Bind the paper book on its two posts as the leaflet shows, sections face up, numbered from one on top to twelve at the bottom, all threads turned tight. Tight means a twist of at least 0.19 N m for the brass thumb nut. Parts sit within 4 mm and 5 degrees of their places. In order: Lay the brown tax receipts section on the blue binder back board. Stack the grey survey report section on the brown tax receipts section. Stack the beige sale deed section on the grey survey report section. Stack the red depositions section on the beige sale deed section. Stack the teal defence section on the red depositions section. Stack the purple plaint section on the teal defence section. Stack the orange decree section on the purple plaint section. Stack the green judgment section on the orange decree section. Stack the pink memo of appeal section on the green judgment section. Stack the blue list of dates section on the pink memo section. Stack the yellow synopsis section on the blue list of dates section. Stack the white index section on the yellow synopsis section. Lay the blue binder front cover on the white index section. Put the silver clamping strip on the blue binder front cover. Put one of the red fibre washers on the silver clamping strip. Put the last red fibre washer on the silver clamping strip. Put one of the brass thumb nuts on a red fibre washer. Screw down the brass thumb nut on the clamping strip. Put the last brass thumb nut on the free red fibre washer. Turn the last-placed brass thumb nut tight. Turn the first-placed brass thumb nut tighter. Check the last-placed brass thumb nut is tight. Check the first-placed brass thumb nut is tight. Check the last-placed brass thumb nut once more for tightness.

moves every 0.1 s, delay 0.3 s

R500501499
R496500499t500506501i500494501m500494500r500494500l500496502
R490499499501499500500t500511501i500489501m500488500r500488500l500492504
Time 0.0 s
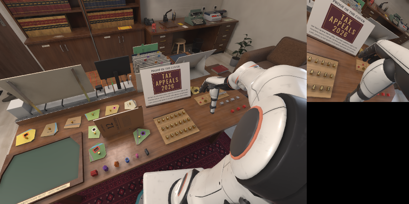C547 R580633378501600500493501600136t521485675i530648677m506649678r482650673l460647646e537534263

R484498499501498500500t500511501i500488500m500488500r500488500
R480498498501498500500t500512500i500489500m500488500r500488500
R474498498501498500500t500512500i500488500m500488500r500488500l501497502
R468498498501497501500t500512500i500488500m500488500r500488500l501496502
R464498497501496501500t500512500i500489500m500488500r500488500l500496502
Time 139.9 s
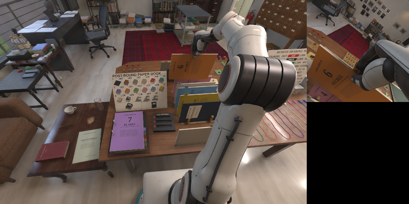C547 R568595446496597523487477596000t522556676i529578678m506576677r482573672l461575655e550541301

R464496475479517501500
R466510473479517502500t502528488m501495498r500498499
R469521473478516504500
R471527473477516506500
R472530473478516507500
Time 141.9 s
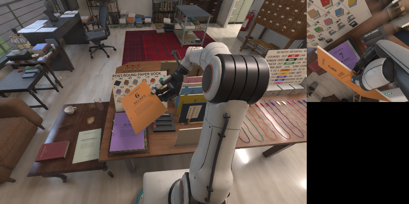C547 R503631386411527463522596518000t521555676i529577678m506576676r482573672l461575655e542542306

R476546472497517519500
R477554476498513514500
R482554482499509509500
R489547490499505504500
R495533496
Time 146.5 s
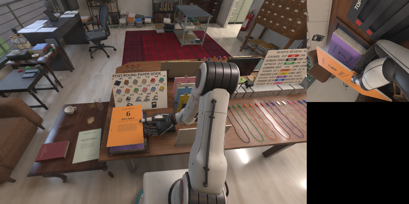C547 R484676369402484494483598507000t521555677i529577678m506576677r482573673l461575655e547558327

R503500500
R501499501
R499499501
R498500500
R499500498
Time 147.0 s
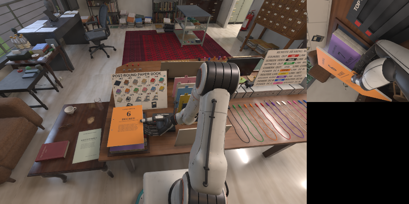C547 R485676369401484494483598507000t521555677i529577678m506576677r482573673l461575655e548558327

hold
hold
hold
R500499499501500493500t500516495i500491497m500498499r500499499
R499500499501500485500t500499500i500499500m500499500r500499500
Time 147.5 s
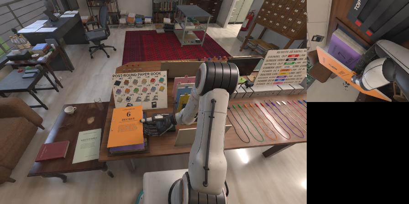C547 R484677369401484494484598507001t521555677i529578678m506576677r482573673l461575655e547558327

R498500498502500482500i500501500m500501500r500501500l500501500
R497501498501500481500m500500499r500499500
R497500499501500481500i500501500m500501500r500501500l500501500
R496500498501500481500
R495501498501500481500t500495500i500506500m500507501r501504498l500507500
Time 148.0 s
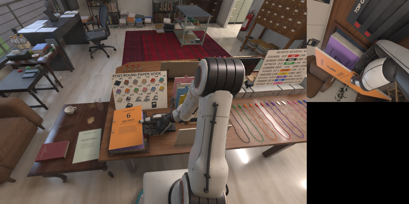C547 R483679369400505494505599509004t521552677i529579678m506577677r482575673l461576655e543551320

R495502498502500481500t500497499i500503499m500504500r501506500
R495502499502499481500t500493499i500507499m500508500r501509499l500511500
R495502498501499481500t500498500i500502500m500502500r500510500l500506500
R495502499501500481500t500496501i500505500m500504501r500508499l500507500
R495501499501500481500i500504499m500503500r499506500
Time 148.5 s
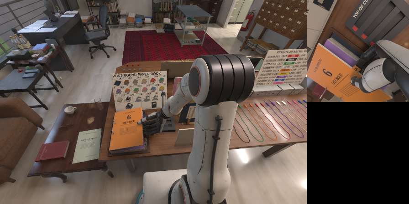C547 R482682369409540495540591512012t521550676i529584678m506583678r483581673l461583655e535541305

R494500499502500481500t500498500i500503499r499501500
R496499499502500482500i501500500m500503500l500501500
R508498500501500489500i500498501
R520498502i500497501
R527498502i500497500r500499501
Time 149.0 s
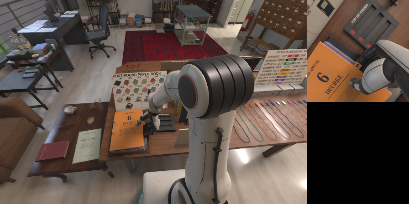C547 R481684369428570497569571514023t521545677i530591677m506588678r482590672l461591655e528538296

R525495501500501499500m500499500
R516481499500506496500i500497499
R507466496500512493500i500499500
R503453494499517490500
R505447494498520488500
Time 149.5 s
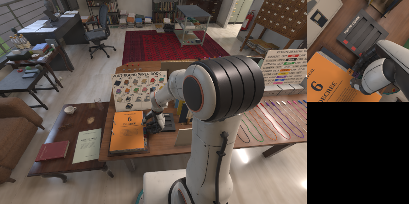C547 R491682369433575498574566513022t521545677i530588678m506589678r482589673l461591655e529537294

R511445494497522487500
R517449491496522488500
R526455489495521489500
R533462487493521490500
R540470485492522490500
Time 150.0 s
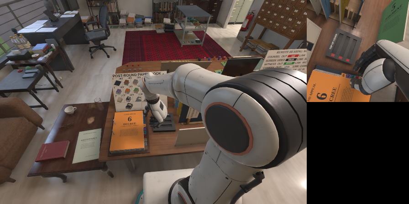C547 R497656368453587517585550483021t521545677i530587678m506588678r482589673l461591655e533533276

R544477484492522490500t500501500r500499500
R547485484492521490500m500499500
R549491484491521490500
R550494485490522491500
R551494485489522492500
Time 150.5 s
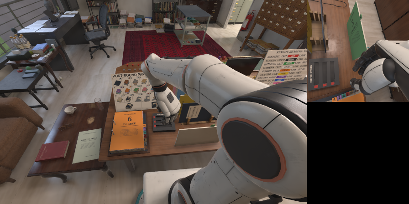C547 R519639360478595521577530444021t521545677i530587678m506588678r482588673l461591655e536532270

R551495485488522492500
R552497485488522493500
R553500486488522494500
R552502487488522495500
R545505490489519495500
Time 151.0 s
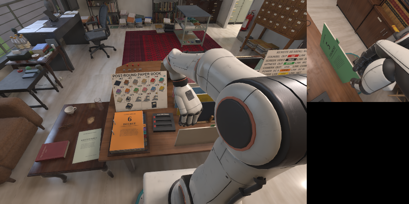C547 R547635351496600507551508414020t521546677i530587678m506587678r482588673l461591655e537533275

R536507493491514496500
R523507496494509498500
R513505497496505498500
R506502499498502498500
R502500499
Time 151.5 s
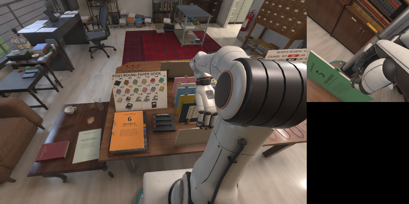C547 R571637344501599489519489403020t521546677i530587678m506587678r482588673l461591655e542535288

hold
hold
R503510499
R506520499
R505523499
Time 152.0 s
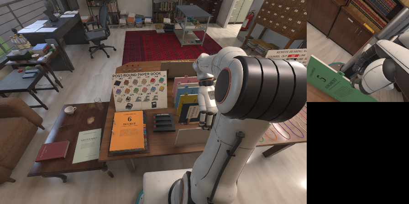C547 R573638344502599486516486402020t521546677i530587678m506587678r482588673l461591655e543536292

R502520499501500500500
R500520499
R500518499
R500511500
hold
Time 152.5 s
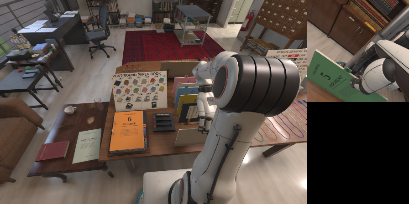C547 R575649343502599486516486402020t521546677i530587678m506587678r482588673l461591655e544538296

R500499499
Rt500503500i500497500m500498500r500496500l500498500
Rt500505500i500494500m500495500r500494500l500496500
Rt500505500r500494500
Rt500505500i500494500m500495500r500494500l500496500
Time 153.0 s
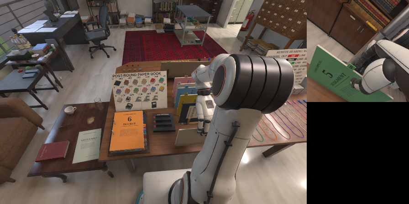C547 R575653343502599486516486402020t521546677i530587678m506587678r482588673l461591655e545539299

Rt500504500i500494500m500495500r500494500l500496500
Rt500504500i500494500m500495500r500494499l500496500
Rt499500500m500495500r500495499l500496500
Ri500499499m500495500l500496500
Rt501508497i499495498m500500499r500496500l500492500
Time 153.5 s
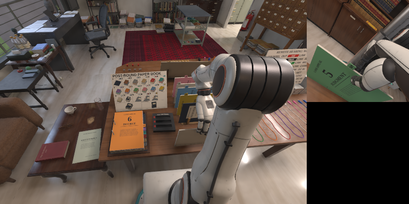C547 R575653343502599486516486402005t522553677i530578679m506579678r482577673l461585655e545539298

Rt502520493i499490496m500498498r500498500l500493500
Rt503530489i499485495m500495497r501497499l500495500
Rt503531488i499483494m500494497r501495498
Ri498483493
hold
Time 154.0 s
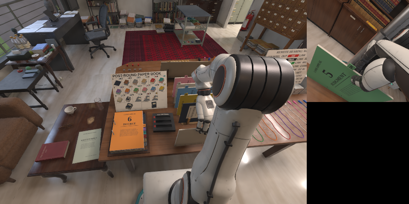C547 R575653343502599486516486402001t521554676i530576678m506576677r481574673l461575655e545539298

hold
R499492499
R495485498
R485478493503498500500
R475476488506495501500
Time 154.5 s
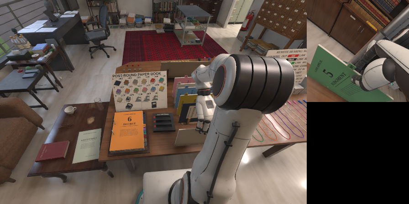C547 R575653343502599486516486402000t521555676i529577678m506576677r482574673l461574655e545539298

R469479485510491502500
R467486484514488504500
R468490483516486505500
R469491483517485506500
R468490485517485508500
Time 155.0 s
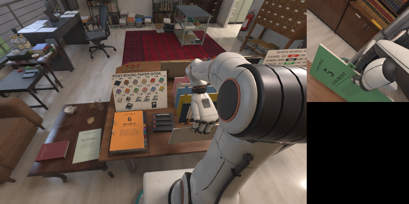C547 R563643339501600499526498404000t521555676i529577679m506576677r482573673l461574655e540534282

R467489487517484509500
R467489492516484510500
R467489498516484512500
R469489506515484513500
R472489514515484513500
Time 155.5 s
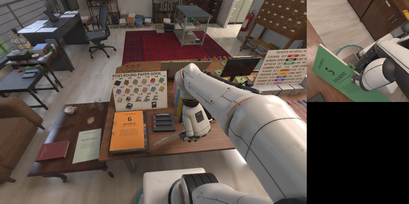C547 R544638334485594530551533421000t521555676i529577679m506575677r482572673l461574655e539535244

R476491522514484514500
R480493529514483515500
R482499531513483516500
R481506530513484517500
R479513527513484518500
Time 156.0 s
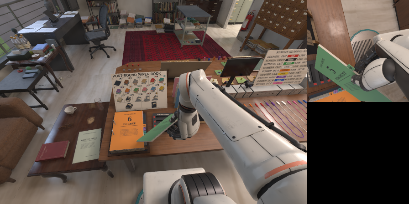C547 R526632341453576544559564452000t521555676i529577678m506575677r482572672l461574655e542542224

R479518524512485518500
R480522521510486517500
R481524518509486517500
R483524516508487517500t502529488m500496499
R484524514506489516500
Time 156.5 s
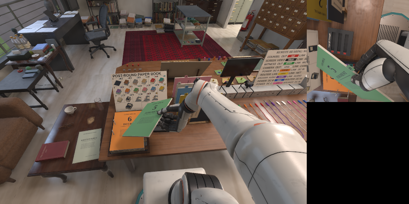C547 R512638356420547537544588485000t521554676i529577678m506575677r482572672l461574655e535537236

R484523512505489515500
R485523511505490514500
R486522511503490514500
R485523511502490514500
R483524511502491514500
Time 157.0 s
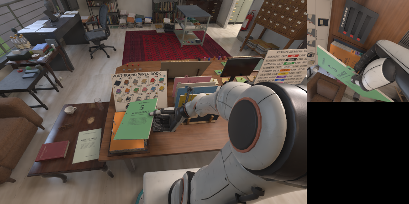C547 R500649362403517518518598504000t521554677i529576678m505575677r482572672l461574655e539532270

R481527510501491513500
R480527510501492512500
R480526510500495509500
R481524508
R486517505
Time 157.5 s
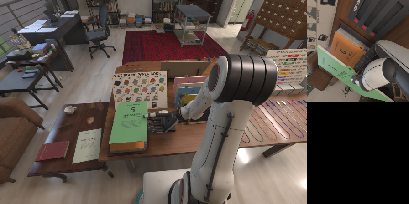C547 R490662366400493498493599508000t521554677i529576678m505575677r482572672l461574655e546542306

R492510503500501500500
hold
hold
hold
hold
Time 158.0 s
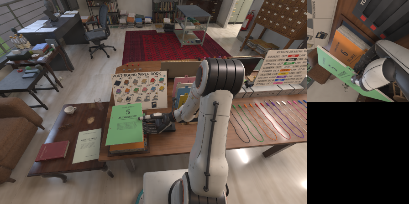C547 R482671369401487494487599508000t521554677i529576678m505575677r482572672l461574655e545553321

R500502501501500499500
R500504502502499498500
R500504501
R500504499
R500504499
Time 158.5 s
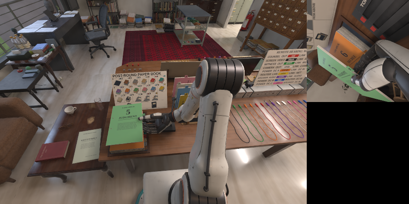C547 R482672370401489495489599509000t521554677i529576678m505575677r482572672l461574655e545553321

R500504499
R500504499t501530488m501497499
R499503499
R500501498
R501500498
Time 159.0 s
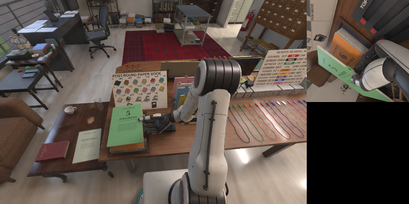C547 R482675370401490494489599509000t521554677i529576678m505575677r482572672l461574655e544554323

R502500499
R502500500
R501500501
R500499501
R500499500
